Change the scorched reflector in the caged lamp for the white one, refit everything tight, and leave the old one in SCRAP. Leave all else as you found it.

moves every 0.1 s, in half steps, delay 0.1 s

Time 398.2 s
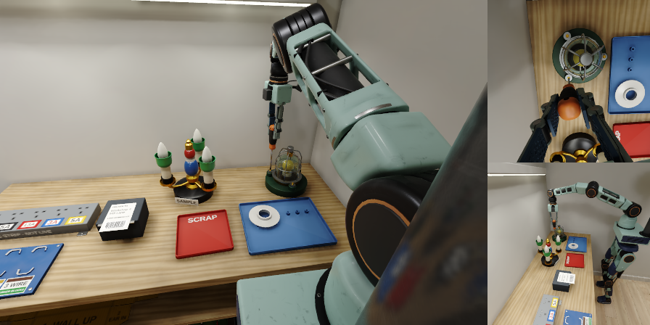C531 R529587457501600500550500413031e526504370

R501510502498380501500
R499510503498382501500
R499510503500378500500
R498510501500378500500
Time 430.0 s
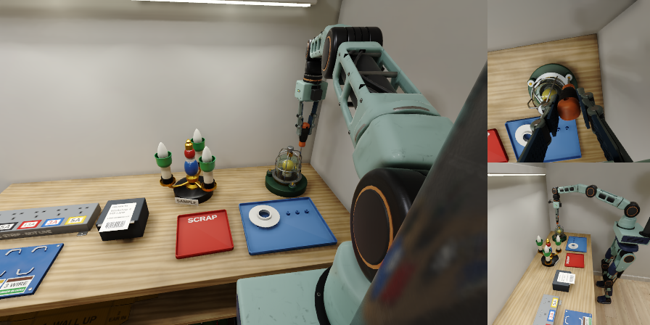C531 R560586462501600502600499507031e550510373

R500498500502618504500
R500498500501616502500
R500500500501620502500
R502502499499618503500
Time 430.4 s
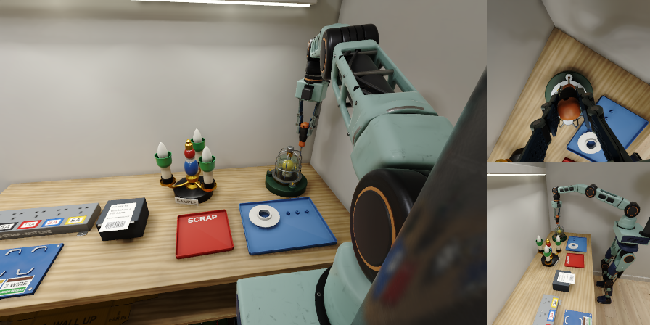C531 R560585462500600502576501435031e549510373

R502500499499616503500
R499500498501616502500
R497500499501618502500
R500498500501618502500
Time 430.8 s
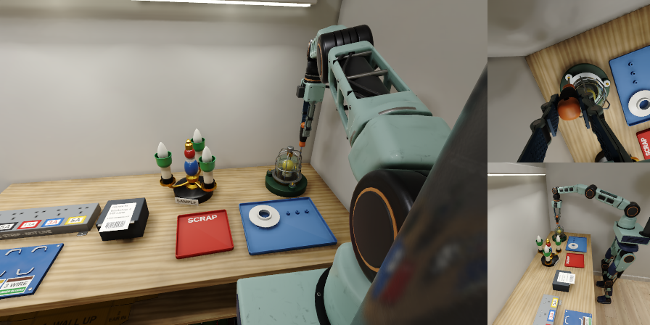C531 R560586462500600502485502401031e547510374

R500500500501616502500e486504504
R499500498501616502500
R497502499501610502500
R500510500501568502500
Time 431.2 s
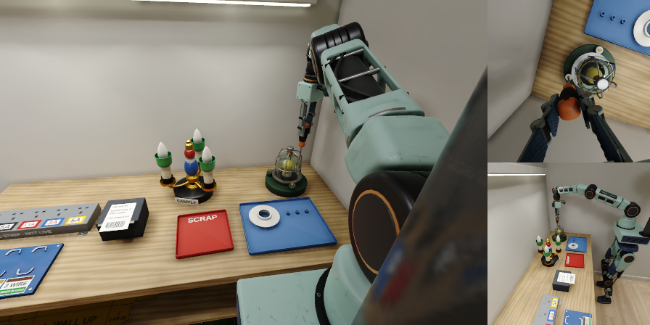C531 R560586462500600502420501440031e545510374

R500518500500516500500
R501514502499454498500
R501510502499406498500
R503510501499386498500
